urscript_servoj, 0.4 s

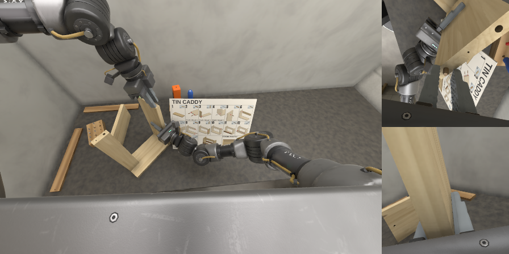R joints 43 5 -106 79 44 -14 -133, 511 165 182, 64 77 -1, 77 -64 0, 18. L joints 107 29 -102 111 -67 18 75, 482 128 363, -6 -25 -97, 98 -18 -1, 17. Torso joints 862. Base. Camera 119 -2 763, 53 -2 -85, -3 -100 0
servoj([0.7474, 0.0959, -1.8558, 1.3808, 0.7668, -0.2376, -2.3222]) # right
rq_move(214) # right
servoj([1.8685, 0.5105, -1.7738, 1.9353, -1.1693, 0.3133, 1.3083]) # left
rq_move(216) # left
set_torso([0.862])
set_base([0.000, 0.000, 0.0000])

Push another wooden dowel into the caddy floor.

servoj([0.7441, 0.0959, -1.8514, 1.3793, 0.7630, -0.2353, -2.3055]) # right
rq_move(255) # right
servoj([1.9093, 0.5314, -1.7820, 1.9464, -1.1680, 0.3413, 1.3401]) # left
set_torso([0.863])
